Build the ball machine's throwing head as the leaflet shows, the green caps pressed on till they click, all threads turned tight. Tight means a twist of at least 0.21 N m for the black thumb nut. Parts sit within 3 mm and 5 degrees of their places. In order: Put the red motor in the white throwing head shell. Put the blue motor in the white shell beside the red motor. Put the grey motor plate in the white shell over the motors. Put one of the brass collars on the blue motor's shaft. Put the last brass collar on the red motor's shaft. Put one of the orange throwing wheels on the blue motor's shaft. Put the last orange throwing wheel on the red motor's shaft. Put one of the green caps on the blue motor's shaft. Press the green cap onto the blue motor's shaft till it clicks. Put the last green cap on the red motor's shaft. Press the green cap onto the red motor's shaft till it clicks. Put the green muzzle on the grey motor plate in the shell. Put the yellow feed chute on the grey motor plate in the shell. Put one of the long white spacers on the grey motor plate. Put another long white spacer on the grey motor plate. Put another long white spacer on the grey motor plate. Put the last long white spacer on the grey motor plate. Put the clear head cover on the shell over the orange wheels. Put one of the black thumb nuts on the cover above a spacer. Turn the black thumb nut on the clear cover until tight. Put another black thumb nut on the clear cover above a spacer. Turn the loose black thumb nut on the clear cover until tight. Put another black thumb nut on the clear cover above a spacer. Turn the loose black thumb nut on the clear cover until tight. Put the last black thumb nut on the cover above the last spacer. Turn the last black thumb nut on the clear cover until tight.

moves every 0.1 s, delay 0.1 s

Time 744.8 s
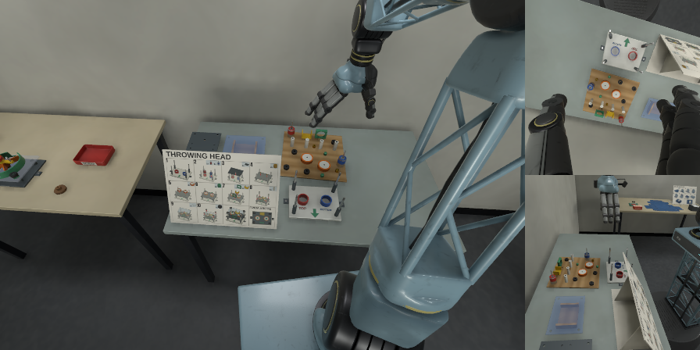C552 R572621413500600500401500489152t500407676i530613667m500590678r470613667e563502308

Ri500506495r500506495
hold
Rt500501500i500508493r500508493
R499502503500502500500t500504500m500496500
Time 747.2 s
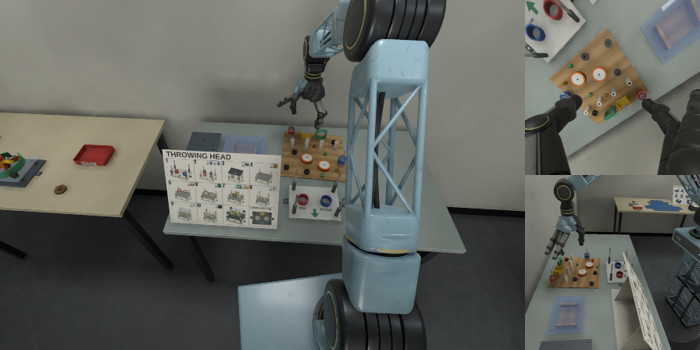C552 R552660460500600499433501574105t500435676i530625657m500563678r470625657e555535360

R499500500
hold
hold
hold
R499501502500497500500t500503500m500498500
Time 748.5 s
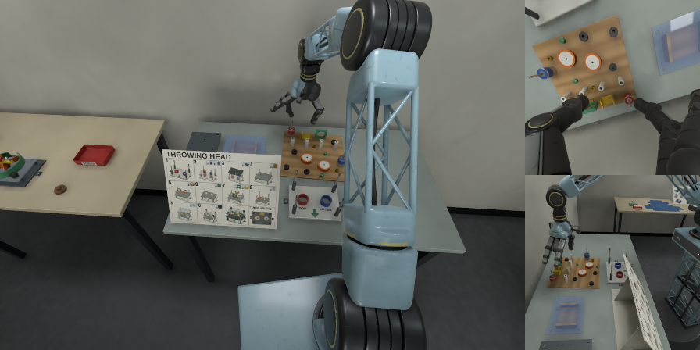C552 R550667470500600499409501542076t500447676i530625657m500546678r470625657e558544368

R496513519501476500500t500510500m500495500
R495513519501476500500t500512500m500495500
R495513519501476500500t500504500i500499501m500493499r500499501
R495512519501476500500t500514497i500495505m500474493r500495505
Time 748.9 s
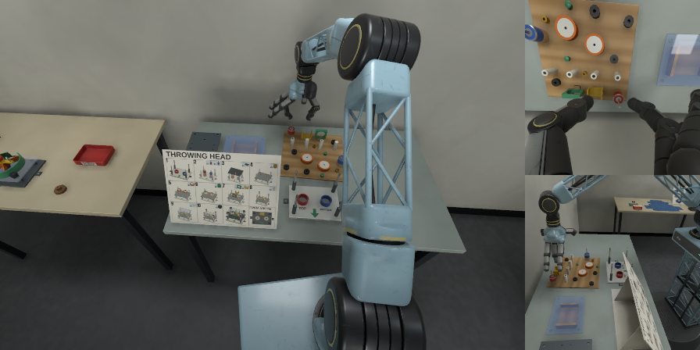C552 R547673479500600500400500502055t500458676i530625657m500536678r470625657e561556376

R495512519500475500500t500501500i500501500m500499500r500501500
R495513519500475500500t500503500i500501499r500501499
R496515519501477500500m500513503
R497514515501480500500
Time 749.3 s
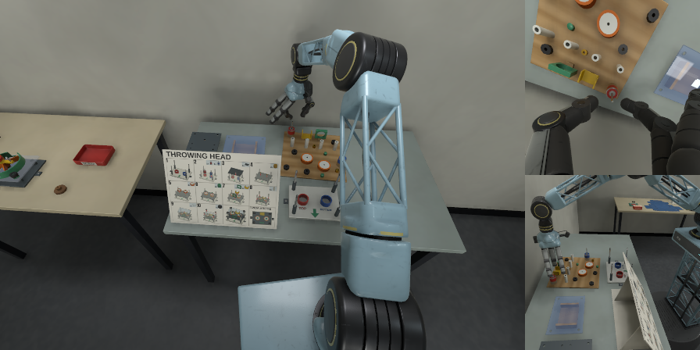C552 R546678486500600499404500470042t500463675i530624658m500528677r470624658e562565380

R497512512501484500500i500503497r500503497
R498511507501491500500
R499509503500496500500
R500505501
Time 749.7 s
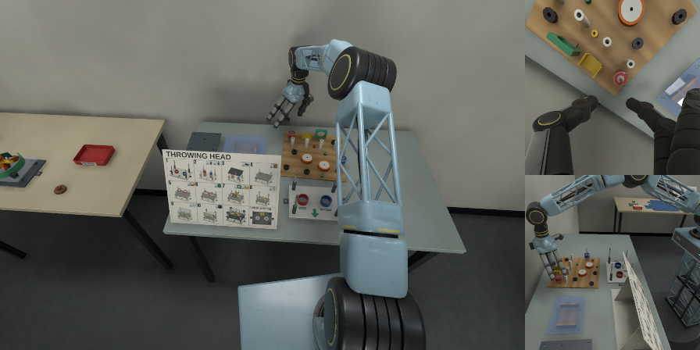C552 R544683491500600500414500449048t500463676i530622659m500534678r470622659e562573384

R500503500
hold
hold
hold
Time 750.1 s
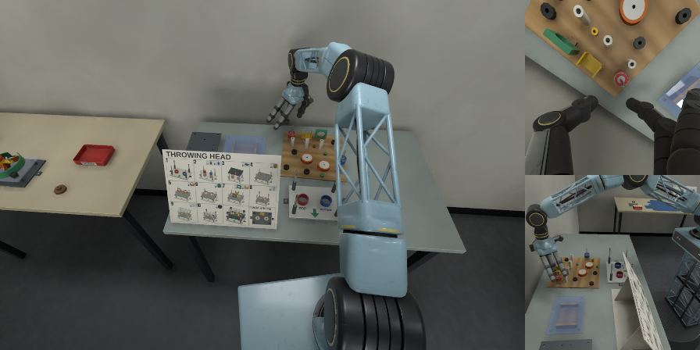C552 R544685491500600500415500448048t500463676i530622659m500534678r470622659e561575385

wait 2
R500499499500506500500
R500498497500513500500
R499497494500522500500
R499496491500530500500
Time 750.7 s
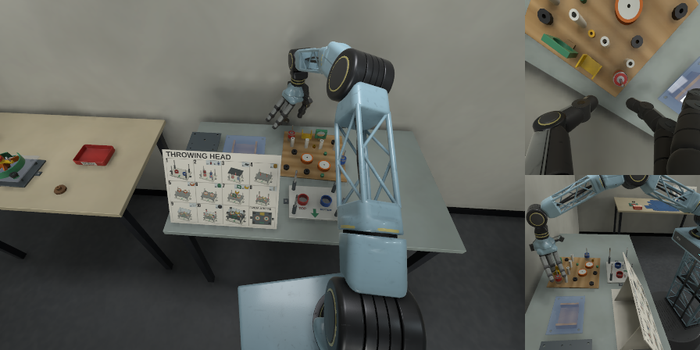C552 R544685491500600500410500456048t500463676i530622659m500534678r470622659e561574384

R499495490500537500500
R499495489500541500500
R499496490500539500500
R499498490500534500500
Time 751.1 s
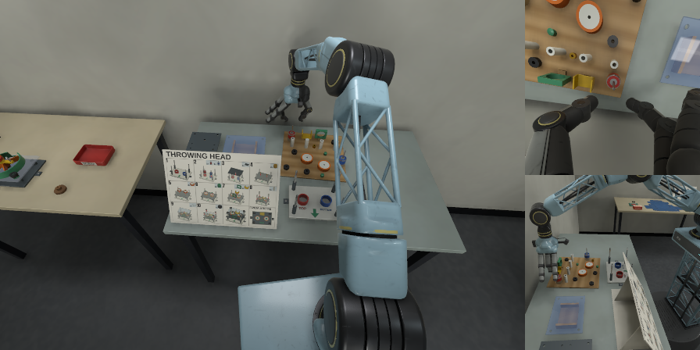C552 R544683487500600500400500506048t500463676i530622659m500534678r470622659e558567382

R499501493500526500500
R500505495500518500500
R500507497499509500500
R499505499
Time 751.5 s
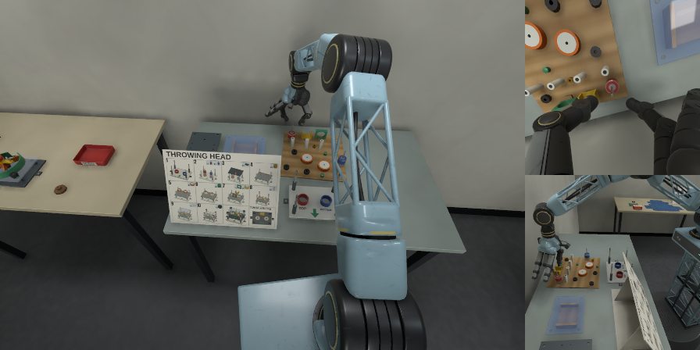C552 R544683484500600500411500545048t500463676i530622659m500534678r470622659e554563380

R500503500500500500500
R500501500
hold
hold
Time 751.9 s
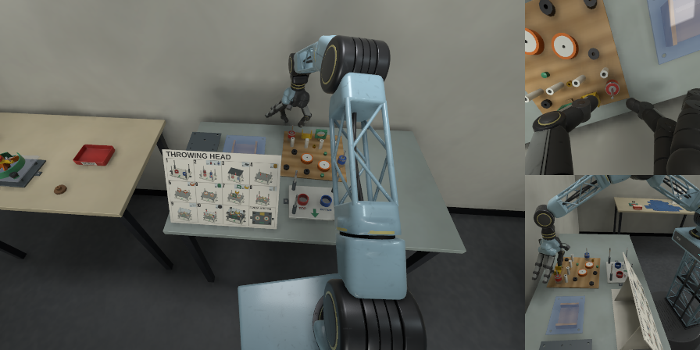C552 R544685483500600500412500547048t500463676i530622659m500534678r470622659e554564380

hold
R501502500
R501505500
R501511500
R500517500
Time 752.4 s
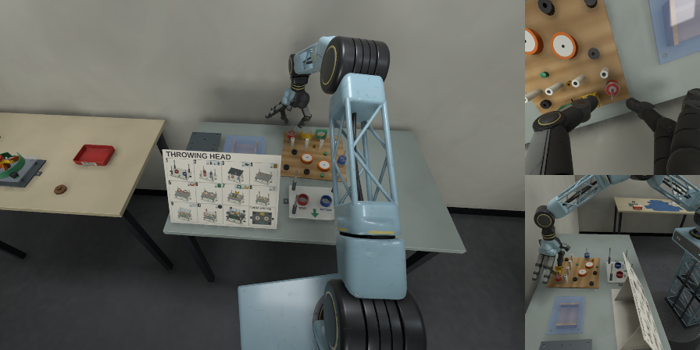C552 R544686484500600500412500547048t500463676i530622659m500534678r470622659e554565381

R500522500
R500524500
R500525500
R500525500
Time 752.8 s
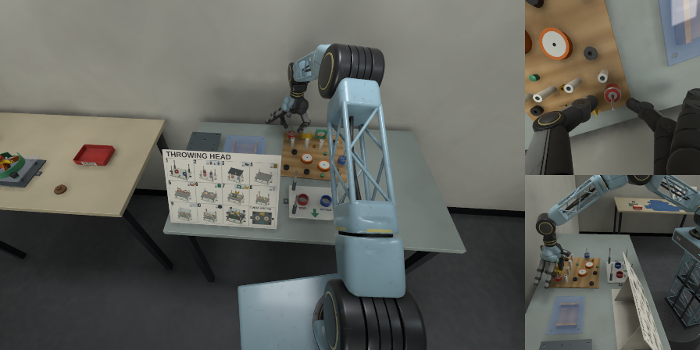C552 R544696484500600500412500547048t500463676i530622659m500534678r470622659e554569383

R500520500
R500515499
R500509500
R500505500
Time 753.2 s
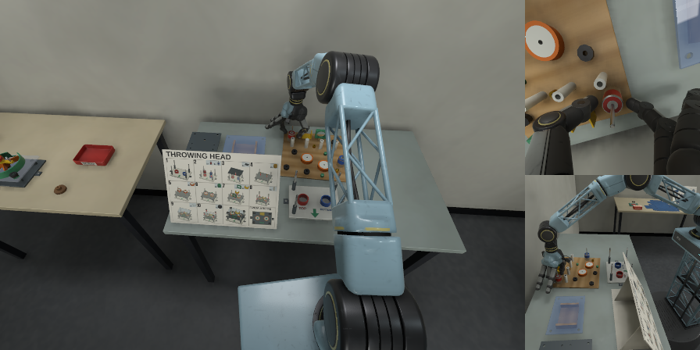C552 R544704483500600500412500547048t500463676i530622659m500534678r470622659e554574385

R500502500
R500501499
hold
hold
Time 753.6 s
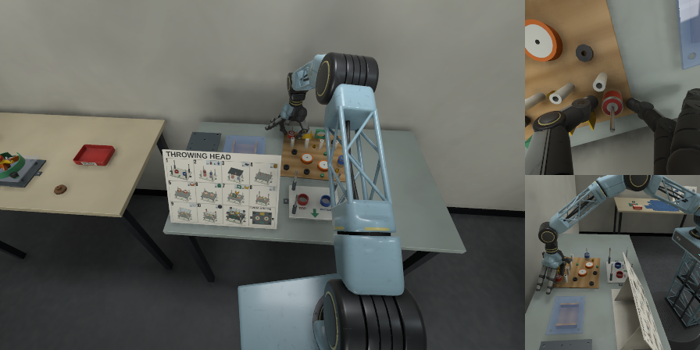C552 R544705483500600500412500547048t500463676i530622659m500534678r470622659e554575385

Rt500501500i500502498m500498500r500502498
Rt500504500m500495500
hold
Rt500504500i500503497m500495500r500503497
Rt500504500m500495500
Rt500504500m500495500
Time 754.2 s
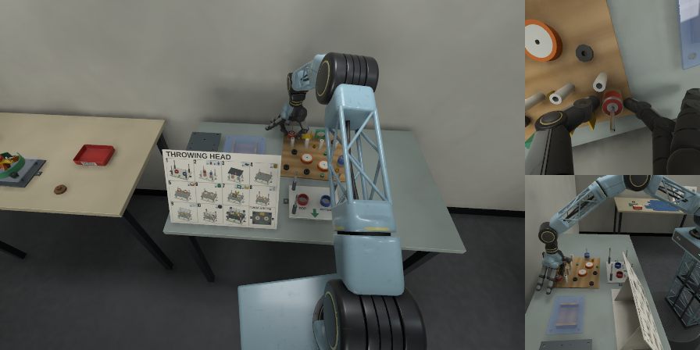C552 R544705483500600500412500547040t500466676i530621660m500530678r470621660e554575385

Rt500504500m500495500
Rt500504500m500500499
Rt500500501m500498499
Rt500504499i500502498m500492498r500502498
Rt500508498i500498501m500484496r500498501
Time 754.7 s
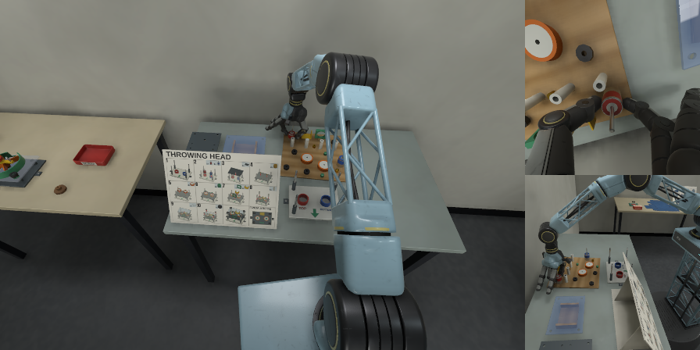C552 R544705483500600500412500547034t500470676i530621660m500527678r470621660e554575385

Rt500511496i500494504m500481494r500494504
Ri500493505m500483494r500493505
Rt500512496i500495504m500483494r500495504
Ri500498501r500498501
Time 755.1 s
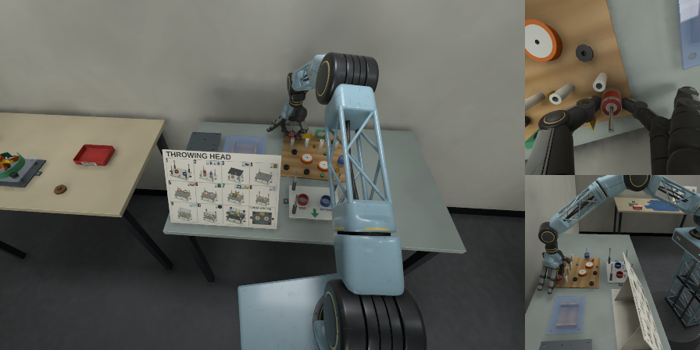C552 R544705483500600500412500547030t500470675i530611668m500524678r470611668e554575385

hold
hold
Ri500502498r500502498
hold
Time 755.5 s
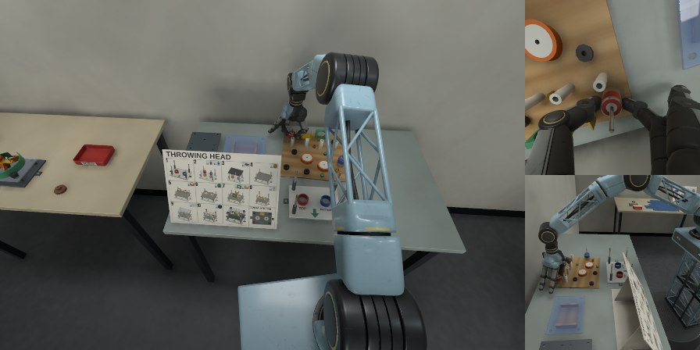C552 R544705483500600500412500547030t500471675i530604673m500524678r470604673e554575385

hold
R500498500
R500492500
R500483499500501500500
R501472495500504500500
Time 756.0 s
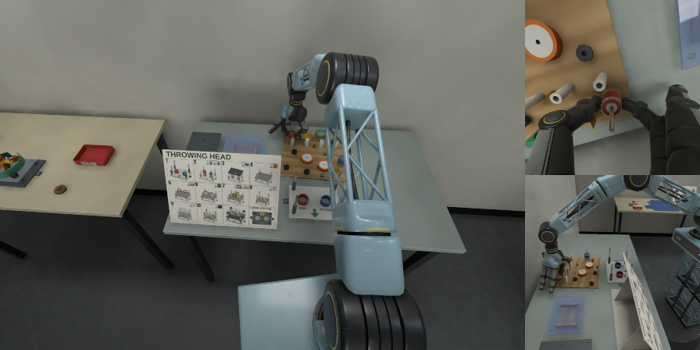C552 R544704483500600500412500547030t500471675i530602674m500524678r470602674e554574385

R502464488500508500500
R502462473500517500500e502456478
R502465459500527500500
R503469449500534500500
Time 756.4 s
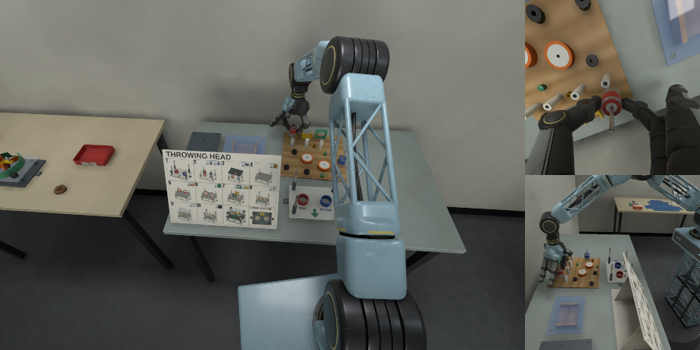C552 R544691478500600501419500558030t500471675i530602674m500524678r470602674e554561379

R503472445499537501500
R504474443499539501500
R504476443499539500500
R504479441499540500500
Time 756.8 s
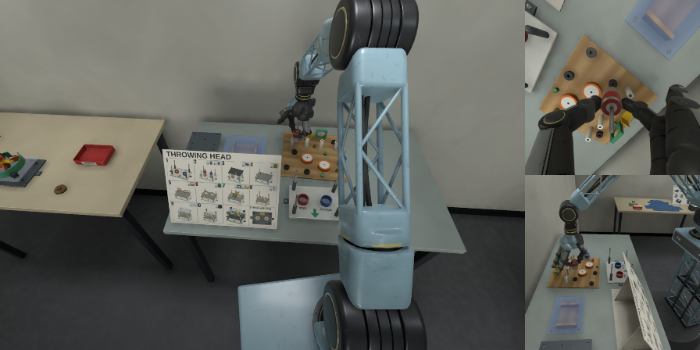C552 R545679456499600502459498591030t500471675i530602674m500524678r470602674e550539363

R503482440499540500500
R504487439499541500500
R504491439499541500500
R504496439499542499500
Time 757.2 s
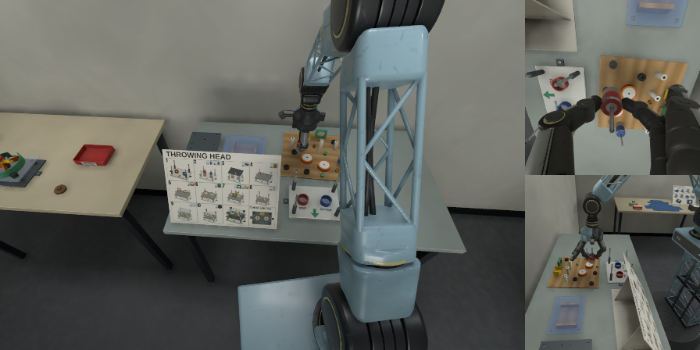C552 R547671431500600503517497599030t500471675i530602674m500524678r470602674e543522346

R504498439499542499500
R504502438499542500500
R504506440499540500500
R503523453499532499500
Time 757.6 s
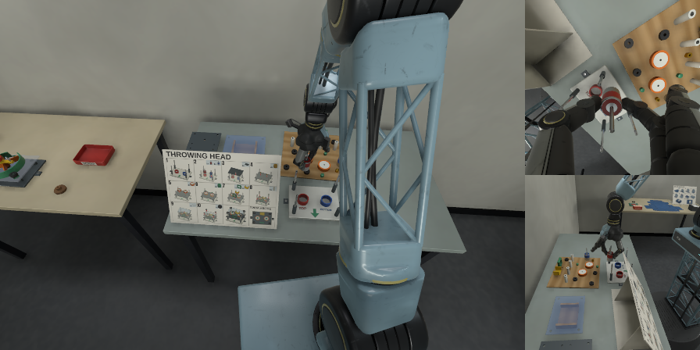C552 R549671405501600503571497570030t500471675i530602674m500524678r470602674e537512330

R501540469499521499500
R501547486499511500500
R501541495499504500500
R501530499
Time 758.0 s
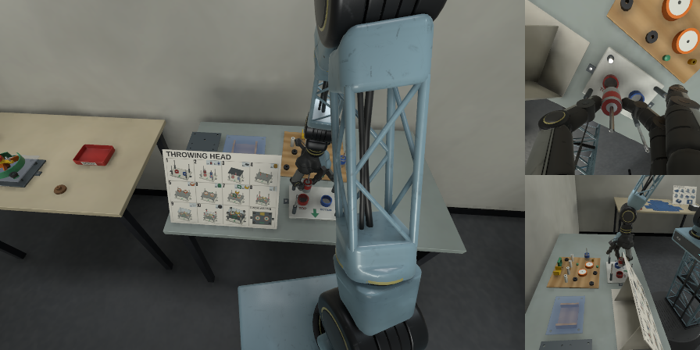C552 R549685390502600501591497542030t500471675i530602674m500524678r470602674e534515333

R499521500
R500513500
R500507500
R500502500
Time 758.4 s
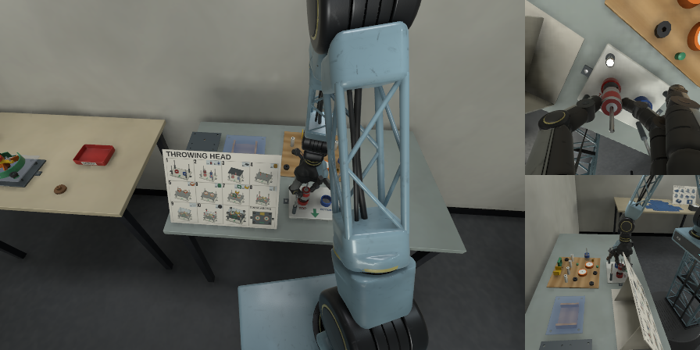C552 R549695390502600501591497541030t500471675i530602674m500524678r470602674e534521342

R500500500
hold
hold
hold
R499499501
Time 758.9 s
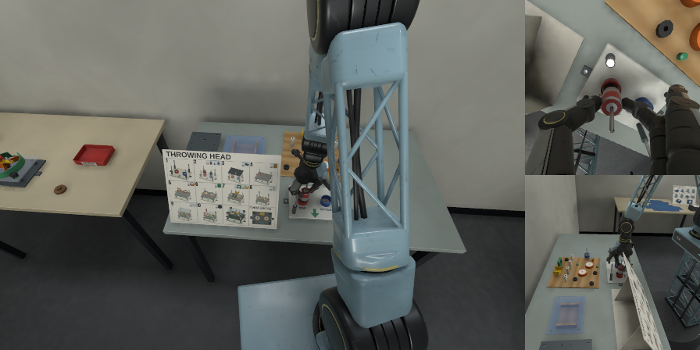C552 R549696390502600501591497542030t500471675i530602674m500524678r470602674e534521343

R498500502
R499502502
R500503501
R500504500
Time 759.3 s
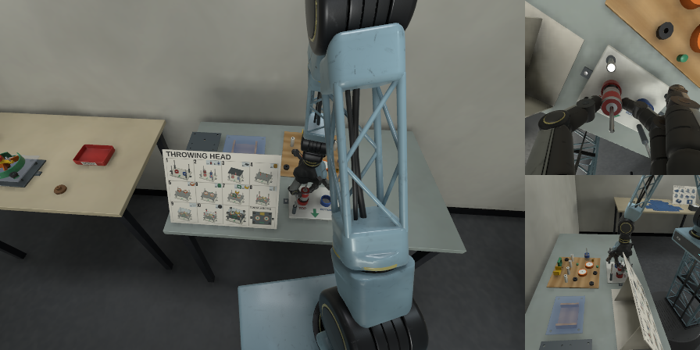C552 R549696391502600501591497542030t500471675i530602674m500524678r470602674e534522343

R500505500
R500505500
R500504500
R500503499
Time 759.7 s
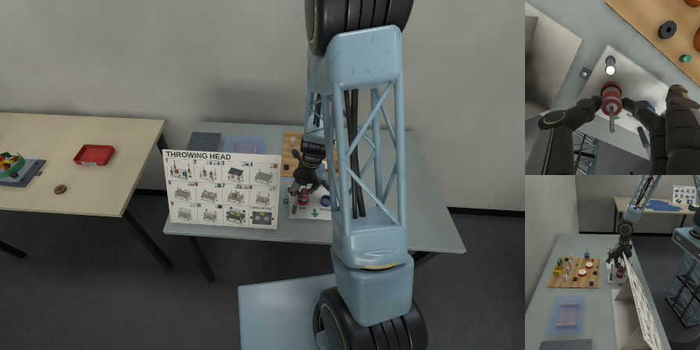C552 R549699391502600501591497542030t500471675i530602674m500524678r470602674e534523345

R500503499
hold
hold
R500499500
